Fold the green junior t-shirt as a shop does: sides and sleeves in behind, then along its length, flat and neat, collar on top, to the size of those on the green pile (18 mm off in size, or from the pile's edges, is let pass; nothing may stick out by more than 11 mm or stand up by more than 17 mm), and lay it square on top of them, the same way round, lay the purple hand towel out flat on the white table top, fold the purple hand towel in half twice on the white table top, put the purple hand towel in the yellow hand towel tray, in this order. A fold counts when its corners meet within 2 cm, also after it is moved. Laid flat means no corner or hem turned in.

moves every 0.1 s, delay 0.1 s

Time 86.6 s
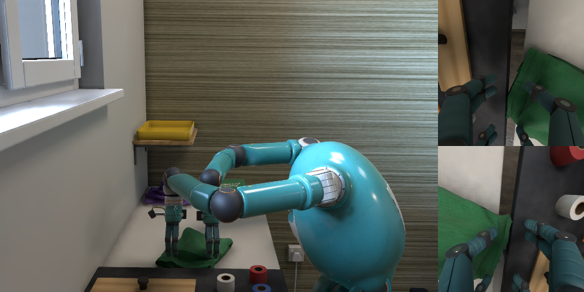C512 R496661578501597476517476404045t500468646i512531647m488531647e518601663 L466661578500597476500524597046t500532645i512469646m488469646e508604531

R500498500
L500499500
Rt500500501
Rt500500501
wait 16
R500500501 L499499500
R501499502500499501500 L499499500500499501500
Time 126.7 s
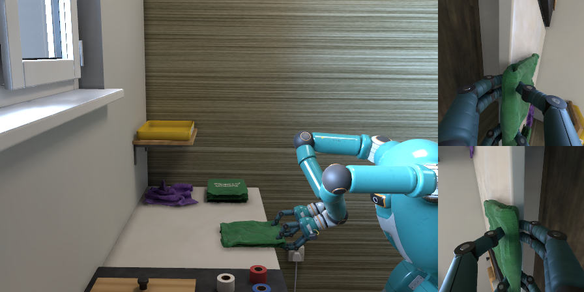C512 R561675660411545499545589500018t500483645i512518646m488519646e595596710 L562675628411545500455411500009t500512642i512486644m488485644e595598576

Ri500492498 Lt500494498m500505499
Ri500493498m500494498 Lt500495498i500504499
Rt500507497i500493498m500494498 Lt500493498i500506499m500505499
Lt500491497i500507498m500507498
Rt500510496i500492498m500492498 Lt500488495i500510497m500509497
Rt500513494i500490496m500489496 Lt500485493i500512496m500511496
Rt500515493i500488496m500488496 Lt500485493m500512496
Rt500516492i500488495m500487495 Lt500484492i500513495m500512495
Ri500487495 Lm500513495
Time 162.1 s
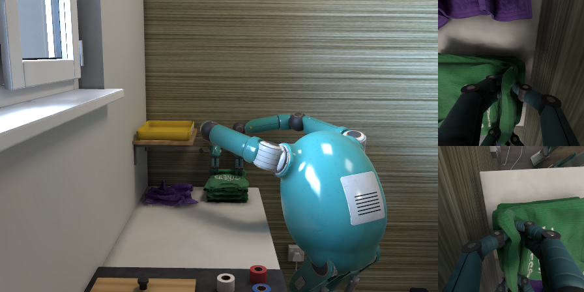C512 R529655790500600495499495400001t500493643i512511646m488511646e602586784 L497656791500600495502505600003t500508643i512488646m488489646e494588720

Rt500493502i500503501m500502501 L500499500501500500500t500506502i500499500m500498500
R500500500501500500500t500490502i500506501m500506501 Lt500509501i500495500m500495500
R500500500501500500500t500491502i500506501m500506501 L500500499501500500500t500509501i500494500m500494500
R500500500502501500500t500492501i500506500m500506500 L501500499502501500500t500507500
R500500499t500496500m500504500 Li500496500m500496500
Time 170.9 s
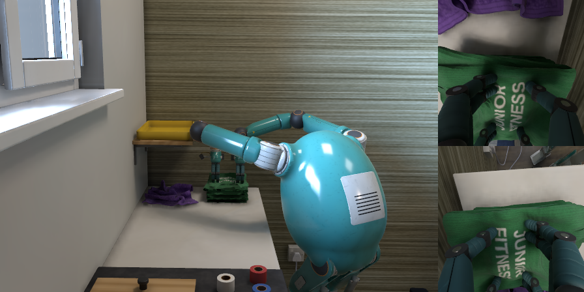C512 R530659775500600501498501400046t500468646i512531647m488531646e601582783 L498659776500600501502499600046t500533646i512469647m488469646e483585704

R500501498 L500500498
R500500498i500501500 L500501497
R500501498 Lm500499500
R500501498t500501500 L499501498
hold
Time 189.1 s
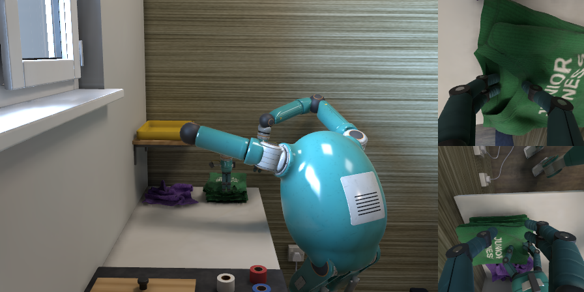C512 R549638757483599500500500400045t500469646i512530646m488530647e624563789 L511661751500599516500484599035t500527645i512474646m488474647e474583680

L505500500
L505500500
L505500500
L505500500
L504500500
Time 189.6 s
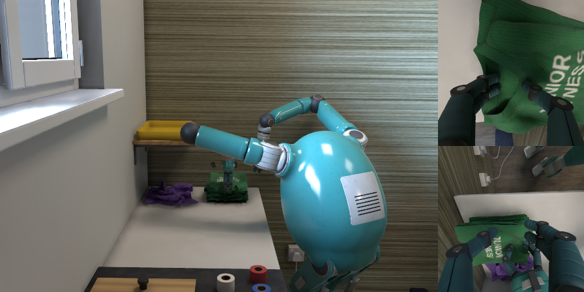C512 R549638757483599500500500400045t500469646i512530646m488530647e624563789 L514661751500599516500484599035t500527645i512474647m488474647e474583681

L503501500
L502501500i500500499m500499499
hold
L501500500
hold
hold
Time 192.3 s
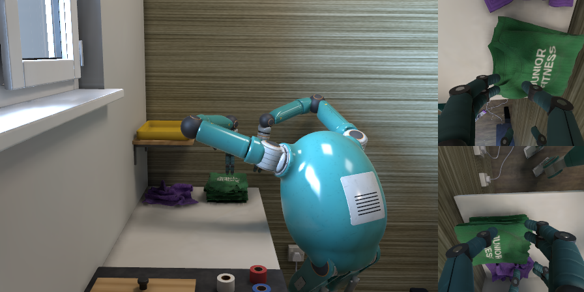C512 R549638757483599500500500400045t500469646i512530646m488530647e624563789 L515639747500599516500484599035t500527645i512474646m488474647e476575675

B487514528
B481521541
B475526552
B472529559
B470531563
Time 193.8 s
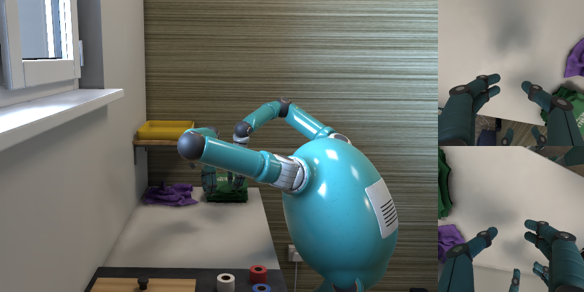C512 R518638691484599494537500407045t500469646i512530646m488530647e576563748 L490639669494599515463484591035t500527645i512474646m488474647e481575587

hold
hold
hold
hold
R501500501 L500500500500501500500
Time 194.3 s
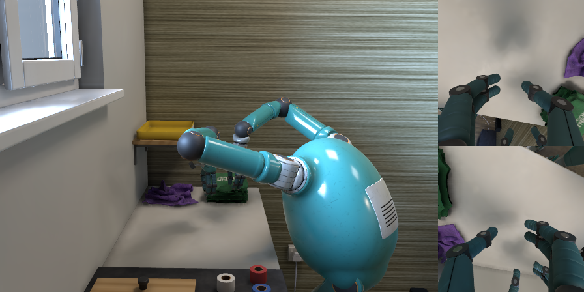C512 R518638691484599494538500407045t500469646i512530646m488530647e576563748 L490639669494599515463484591035t500527645i512474646m488474647e481575587

R502500502 L500500501500503501500
R502499504500501500500 L500500503500505501500
R503499505 L500500504501506502500
R504499505500501500500 L500500504501507502500
R505499506500501500500 L501501504501508502500
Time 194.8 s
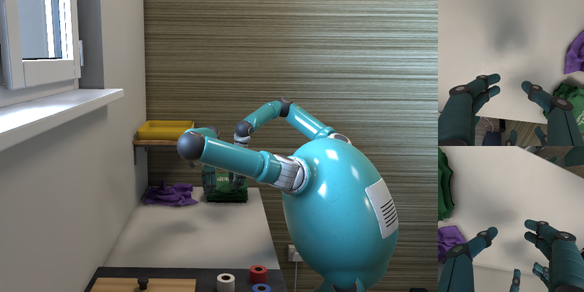C512 R520638693484599494536500407045t500469646i512530646m488530647e578563750 L490639670493598517472482594035t500527645i512474646m488474647e480576587

R505499508500502500500 L501501505501509503500t500499500m500501500
R506499509500502500500 L501501506500511504500i500501500
R507499510500502500500 L501500507501513504500
R507499511500502500500 L500501508501515504500
R508498512500503500500 L500501508501515504500
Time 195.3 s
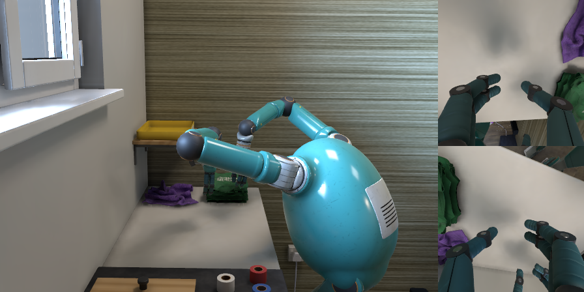C512 R523637698484598494533500406045t500469646i512530646m488530647e583563754 L490639674491598520495480598034t500526645i512475646m488475647e480576590

R509498513500503500500 L501501509501516504500
R509498514500503500500 L501501509502517505500
R509498513 L501502509502516505500
R509498513500503500500 L501502509501516505500e499500505
R509498513500503500500 L501502510501516504500e500497506
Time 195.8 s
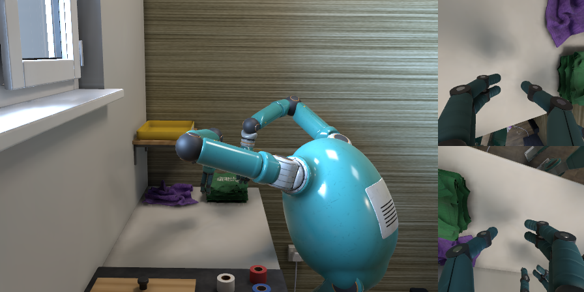C512 R527636704483598495529500404045t500469646i512530646m488530647e588563758 L491640678489596525524478595034t500526645i512475646m488475647e479577592

R509498514500503500500 L501502510501516504500e499500505
R509498514500503500500 L501502509501516505500
R509499513500503499500 L501502509502516505500m500501500
R509499513500503499500 L501502509502516505500i500501500
R509499514500503500500 L501502510501516504500
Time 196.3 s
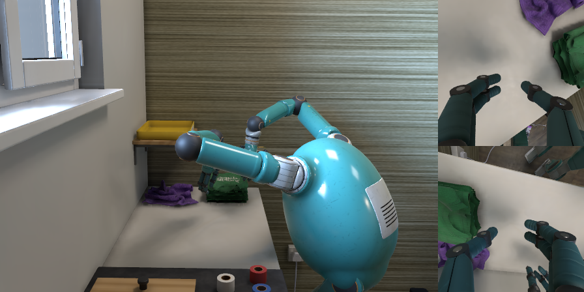C512 R532635712483599496523500403045t500469646i512530646m488530647e596563762 L491641684489595530553480582034t500526645i512475646m488475647e478578594

R510498514 L501503510501517504500
R509498514500502500500 L501503510501517505500i500499500m500501500
R509498513500503500500e515498504 L500502510502516505500t500499500i500500501
R509498513500503500500 L500502510502516504500
R509498513501503500500 L501503510501516505500i500501500
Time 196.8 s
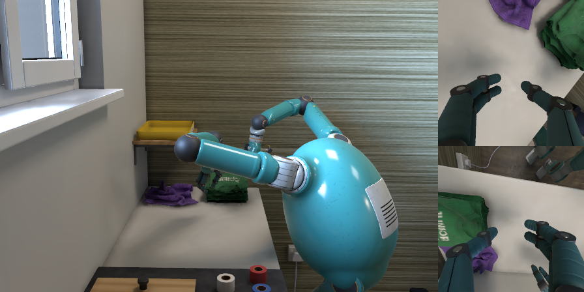C512 R537634719483598496518500402045t500469646i512530646m488530647e605563766 L491642690491593535577484561033t500525645i512475647m488476647e477580597

R509498514501503500500 L502504510501516505500m500501500e499501506
R509498514500503500500 L501503510501516504500m500501500e500499506
R509498514500503500500 L501502510502516504500m500500499e499503505
R509498514500503500500 L501503510502516505500m500499500e499504506
R509498514500503500500 L501502511502516505500t500499500m500501500
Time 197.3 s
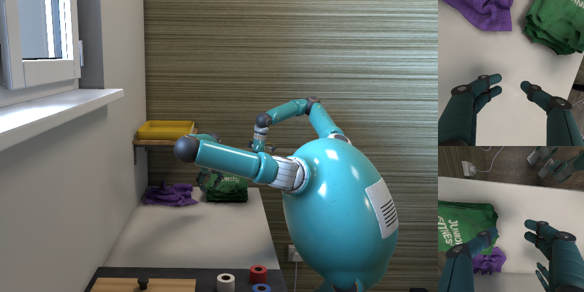C512 R542633727482598498513500401045t500469646i512530646m488530647e613564768 L492644695495592539593491534031t500525645i512476646m488477646e477581600

R510499513 L501503511501516505500m500500501
R509498513500502500500 L501503511501516505500
R509498513500503500500 L501504511501516505500
R509498514500503500500 L501503511502516505500
R509498513500503500500 L502503510503515507500
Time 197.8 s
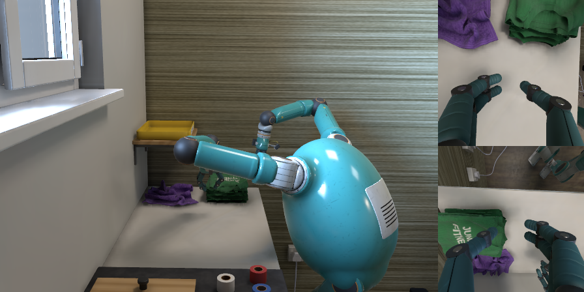C512 R548632735482598499507500400045t500469646i512530646m488530647e624566771 L493646702499591542600500501030t500524645i512476646m488477647e476584605

R508499512500503500500 L502503510503514509500
R508499512 L502504511504513510500
R507498511500502499500e511499500 L501504511504513511500
R506498509500502499500 L502504511504513510500
R505498508501502500500 L502505511504513510500
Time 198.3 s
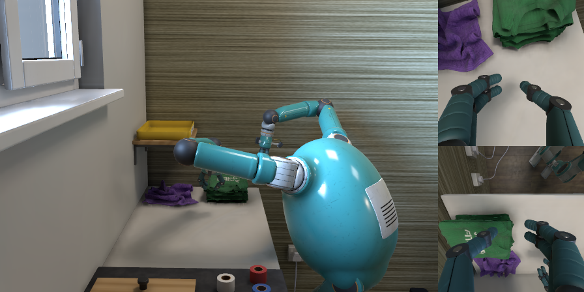C512 R552631741483598499503500400045t500469646i512530646m488530647e629567771 L494647707495587548596518478030t500524645i512476646m488477647e475585608

R505500507500502500500 L502506510504513510500
R504499506 L503505511504513510500
R503499505500501500500 L502505511504513511500
R502500504 L502505512504514511500
R501500502 L502506511504513510500e500502506
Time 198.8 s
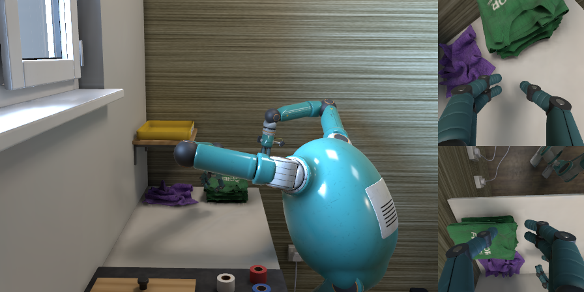C512 R554631744483598500501500400045t500469646i512530646m488530647e633568771 L495650714491582556582538458030t500524645i512476646m488477647e475588611

R501500501 L502506512504513510500
L502506512504513510500
L502506512504513510500
L502506511504513510500
L502506511504513510500
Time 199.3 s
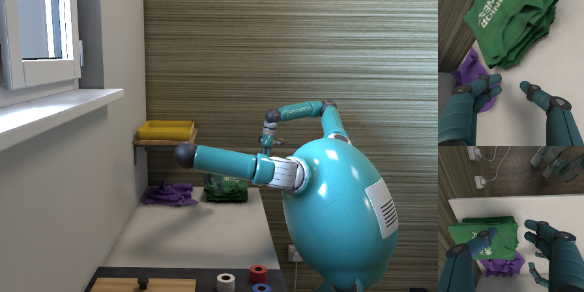C512 R554631745483598500501500400045t500469646i512530646m488530647e634568771 L496654721491576565558557441030t500524645i512476646m488477647e475591616

L502507512504513510500
L502507512504513510500
L502506512504513510500
L502506512504513510500
L502507511503512509500
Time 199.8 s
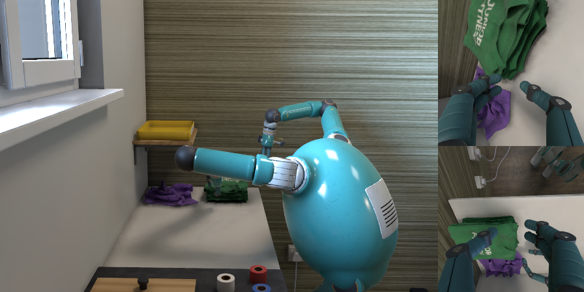C512 R554631745483598500501500400045t500469646i512530646m488530647e634568771 L497657728495570571530569435030t500524645i512476646m488477647e475594619

L502506510503511508500
L502505509503509508500
L502504508503508507500
L501503507502507505500
L500503506502506505500
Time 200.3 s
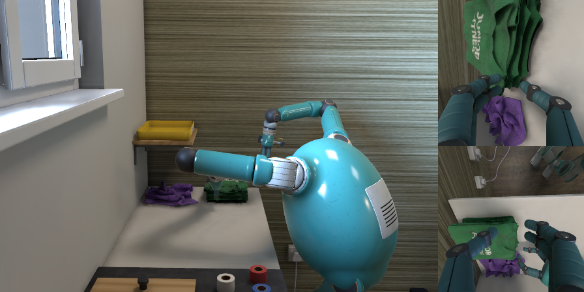C512 R554631745483598500501500400045t500469646i512530646m488530647e634568771 L498660732498566575510575435030t500524645i512476646m488477647e475596622

L501503505502505504500
L501503503501504503500
L500501502500503502500
L500500502
hold
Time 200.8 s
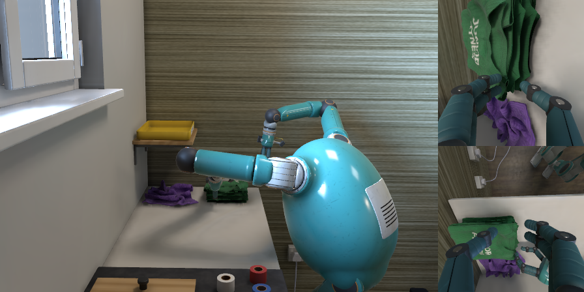C512 R554631745483598500501500400045t500469646i512530646m488530647e634568771 L498661735500565576500576435030t500524645i512476646m488477647e476596624

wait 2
L500500501
L500500502
L500500504
L499500506501500500500
L499500507
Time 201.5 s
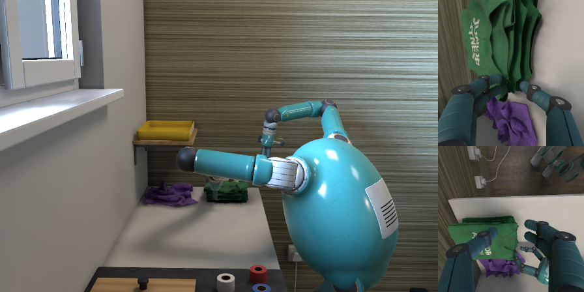C512 R554631745483598500501500400045t500469646i512530646m488530647e634568771 L498661736500565576500576435030t500524645i512476646m488477647e476596625

L500501508
L500500508
L499500507m500502499
L500500505i500502500m500501499
L500501504t500498500i500503500m500503499
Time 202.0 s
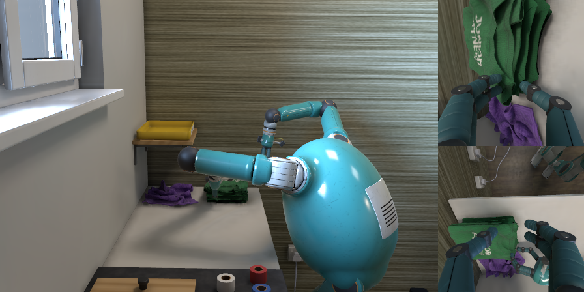C512 R554631745483598500501500400045t500469646i512530646m488530647e634568771 L498661740500564577500577436030t500524645i512476646m488477647e477597628

L499501503t500497499i500502499e502497505
L500501503t500497500i500502500m500503500
L500501503t500497500i500502500
L500502502t500490497i500508498m500507498
L500501502t500482493i500515496m500513496
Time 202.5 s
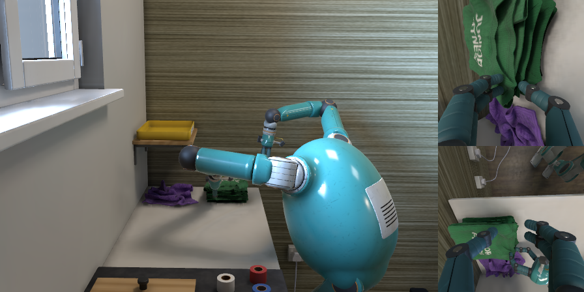C512 R554631745483598500501500400045t500469646i512530646m488530647e634568771 L498661741500564577500577436024t500521645i512479646m488481646e478596630

L500501503t500480491i500517494m500516494
L500501503t500485493m500513495
L500501502t500491497i500509497m500509497
L500501502t500493498i500507498m500507498
Lt500492497i500508498m500508498
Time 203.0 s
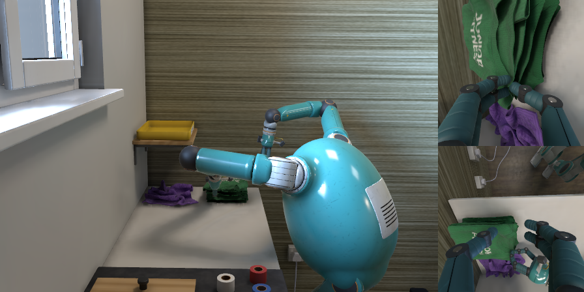C512 R554631745483598500501500400045t500469646i512530646m488530647e634568771 L498662743500564577500577436000t500506640i512492643m488492643e478597631

L500502501t500490496i500509497m500509497
L500502501i500510496m500510496
L500502502t500489495i500511496m500511496
L500502501t500488495
Lt500488494
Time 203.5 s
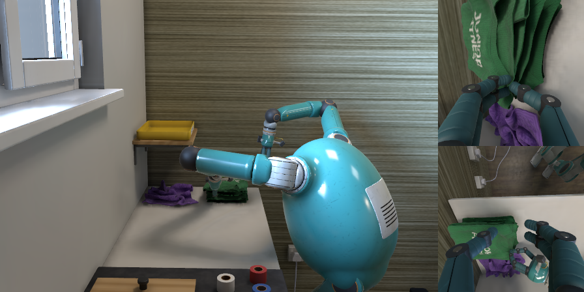C512 R554631745483598500501500400045t500469646i512530646m488530647e634568771 L498663743500564577500577436000t500505641i512492644m488492644e478597632

L500501500t500487493i500512495m500512495
L500501501t500487493
hold
hold
L500501500m500512495
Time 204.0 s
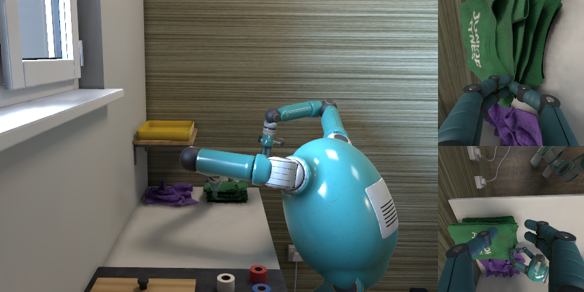C512 R554631745483598500501500400045t500469646i512530646m488530647e634568771 L498663744500564577500577436000t500505642i512493645m488493645e478598632

hold
Lt500486493
Li500512495
hold
Li500513494m500513494
Lt500486492
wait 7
L500499500
hold
L501497500
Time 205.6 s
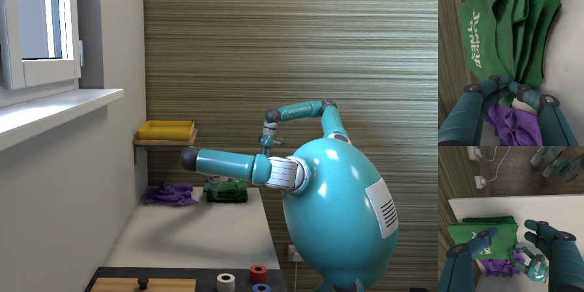C512 R554631745483598500501500400045t500469646i512530646m488530647e634568771 L498663743500564577500577436000t500505642i512493645m488493645e478598632

L502496500
L502496500
L502497500
L503498500
L503499500m500513494
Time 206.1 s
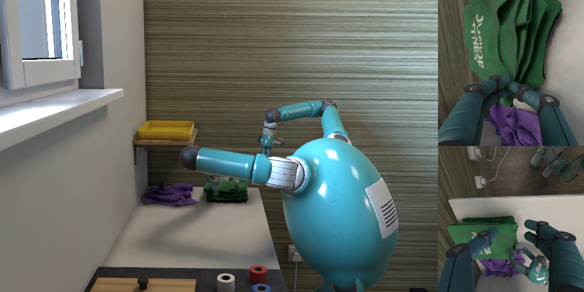C512 R554631745483598500501500400045t500469646i512530646m488530647e634568771 L499661743500564577500577436000t500505642i512493645m488493645e478597632

L504501500
L505501500
L506501500
L506501500
L506501501
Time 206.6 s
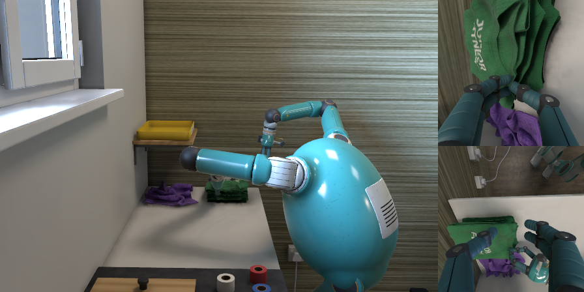C512 R554631745483598500501500400045t500469646i512530646m488530647e634568771 L502662743500564577500577436000t500505642i512493645m488493645e478598632

L505501501
L504501500
hold
L501500500
L501500500
hold
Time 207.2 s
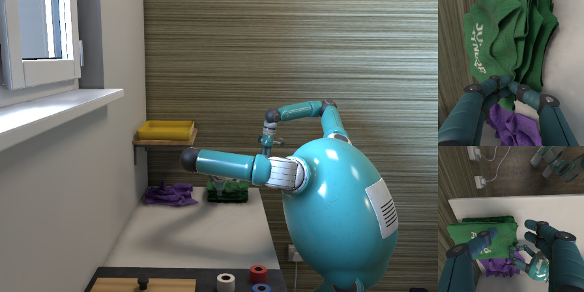C512 R554631745483598500501500400045t500469646i512530646m488530647e634568771 L503662743500564577500577436000t500505642i512493645m488493645e478599633

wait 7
Lt500487493i500512495m500512495
Lt500493497i500507497m500507497
Lt500503502i500498501m500499501
Lt500508503i500494501m500495501
Lt500511504i500492502m500493502
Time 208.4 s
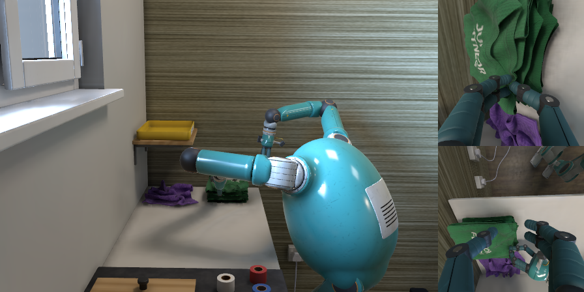C512 R554631745483598500501500400045t500469646i512530646m488530647e634568771 L503662743500564577500577436000t500506643i512493645m488493645e478599633

L500499501t500510502m500493501
Lt500509502i500495501
L500499500t500507501i500498500
Lt500506500i500498500m500497500
Lm500498500
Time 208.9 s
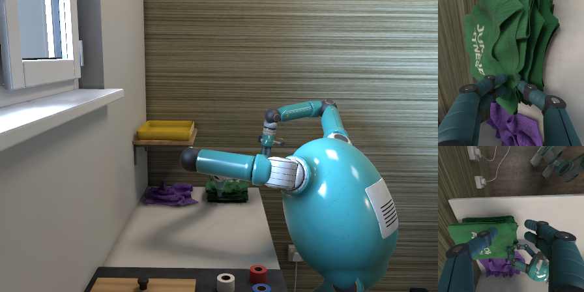C512 R554631745483598500501500400045t500469646i512530646m488530647e634568771 L503661744500564577500577436017t500519646i512485647m488485647e478598633

L500500500500501500500t500504500i500497500m500497500
Lt500503500
L500499500t500503500i500497500m500498500
Lt500502500
L500500498i500498500m500498500
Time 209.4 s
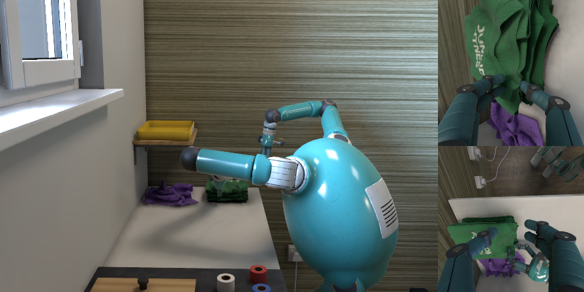C512 R554631745483598500501500400045t500469646i512530646m488530647e634568771 L503661744501564577500577436024t500523646i512482647m488482647e478598633

L500500496t500501500
L500500495i500498500m500498500
L500499494m500498500
L500500492t500502500i500498500m500498500
L500500491
